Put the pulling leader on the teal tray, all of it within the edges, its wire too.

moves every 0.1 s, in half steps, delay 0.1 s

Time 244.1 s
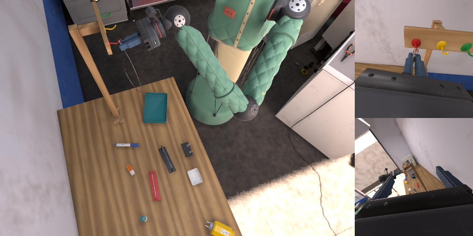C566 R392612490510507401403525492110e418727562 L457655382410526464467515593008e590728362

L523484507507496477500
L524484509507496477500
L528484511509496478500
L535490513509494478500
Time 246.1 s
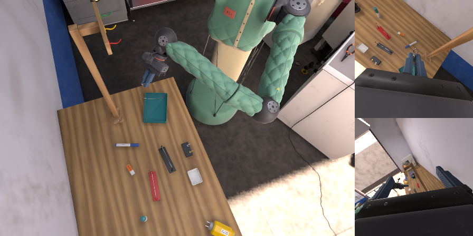C566 R391612490510507401403525492110e418727563 L472714379458576451426501567008e604710352

L488574487506490498500e481544514
L491550492504492499500
L496530495
L500512500502498499500
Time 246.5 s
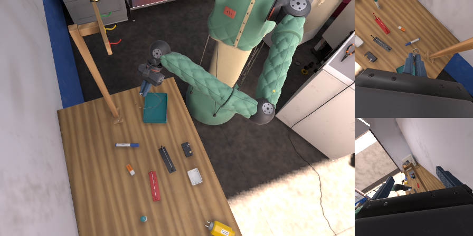C566 R392613490510507401403525492110e418727562 L469728377462579452421500561008e602717354

hold
hold
L504496499
hold
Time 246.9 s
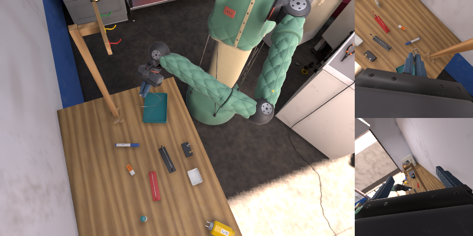C566 R392612490510507401403525492110e418727562 L469730377463579452421500561008e602718354

hold
hold
hold
hold
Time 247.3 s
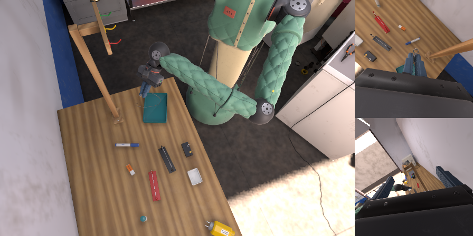C566 R392612490510507401403525492110e418727562 L469730376463579452421500561008e602718354

hold
hold
hold
hold
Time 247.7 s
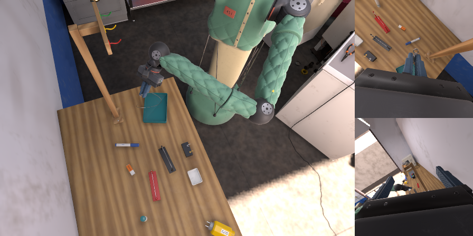C566 R392612490510507401403525492110e418727562 L469730376463579452421500561008e602718354

hold
hold
L504508502
L506522501
L506544501
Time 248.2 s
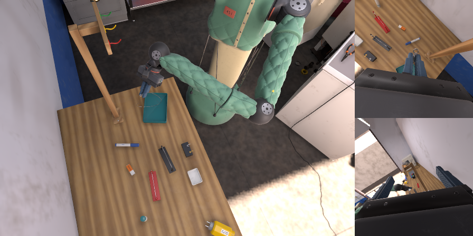C566 R392612490510507401403525492110e418727562 L469730377463579452421500561008e602719354

L507562500500502500500
L503580500500504500500
L496588498500504500500
L484594499502506499500
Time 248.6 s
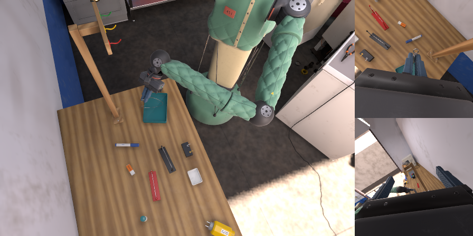C566 R392612490510507401403525492110e418727562 L469743376462579452421500562008e605725355

L478592497504508499500
L476594498504508499500
L482588499503510498500
L491590504503512498500
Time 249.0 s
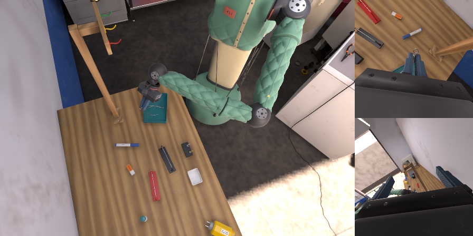C566 R392613490510507401403525492110e418727562 L465763375461581456424500566008e605735357

L502586509503512498500
L512584513505512496500
L518584517506512495500
L519574518506510495500e506530511
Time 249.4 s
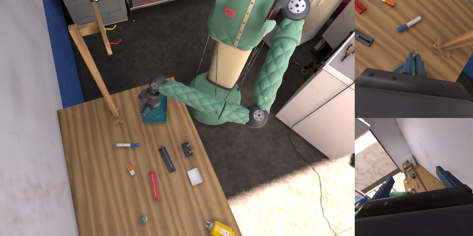C566 R392612490510507401403525492110e418727562 L464783377460583461430500572008e607744360

L518572521505510494500
L517564522507510492500
L517560522507510492500
L516550521507508492500
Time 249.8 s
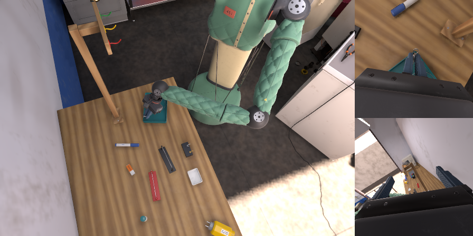C566 R392612490510507401403525492110e418727562 L467798381461586468436500577008e610750361

L514544519505506494500
L510528513504504495500
L507518510
L504506505502502499500
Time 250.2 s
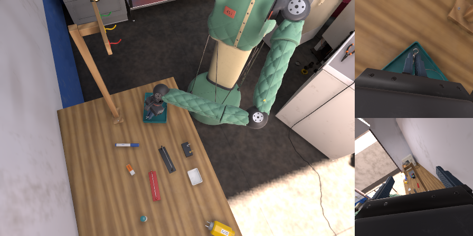C566 R392612490510507401403525492110e418727562 L470808384464589473440500580008e611754363

L504502502
hold
hold
L501496502500500500511
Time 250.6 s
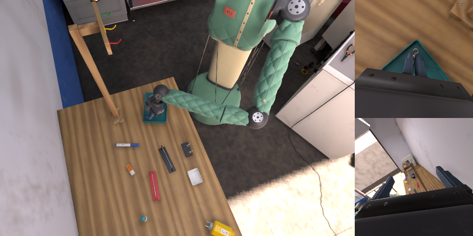C566 R392612490510507401403525492110e418727562 L470809385465590474440500580008e611754363

hold
hold
hold
L504496502
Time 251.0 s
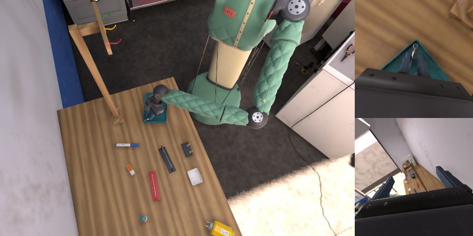C566 R392612490510507401403525492110e418727562 L470809385465590474440500580019e611754363

L507486502
L509474506500500500504
L514458509
L517446512500500500515
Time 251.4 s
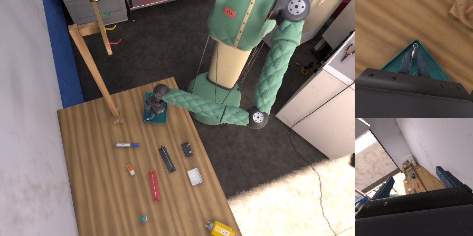C566 R392612490510507401403525492110e418727562 L471807385465590474440500580019e611754363

L521426514
L523410517500500500514
L524398519e496456481
L524398519500500500508
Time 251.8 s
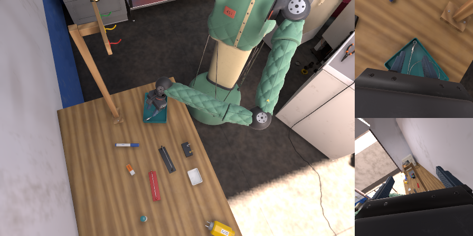C566 R392612490510507401403525492110e418727562 L474793388465590474440500580048e613748360

L522410516
L518436511
L510464507
hold
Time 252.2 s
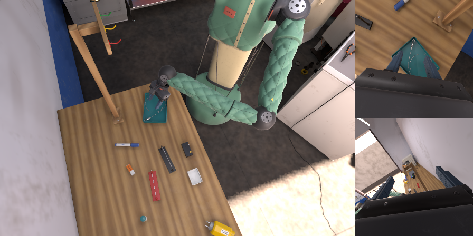C566 R392612490510507401403525492110e418727563 L479776391464590474440500580056e614740356

hold
hold
hold
hold
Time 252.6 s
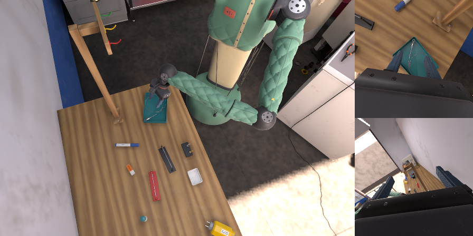C566 R392613490510507401403525492110e418727562 L479774391465590474440500580056e614740356

L503496500
hold
hold
hold
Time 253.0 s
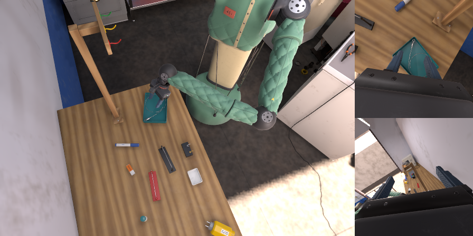C566 R392612490510507401403525492110e418727562 L479774391465590474440500580056e614740356

hold
hold
hold
hold
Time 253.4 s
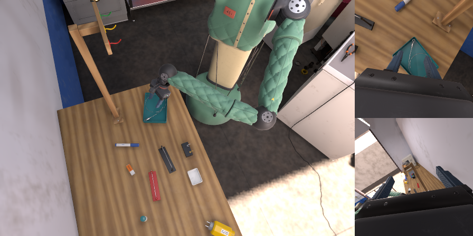C566 R392612490510507401403525492110e418727562 L479774391465590474440500580056e614740356

done
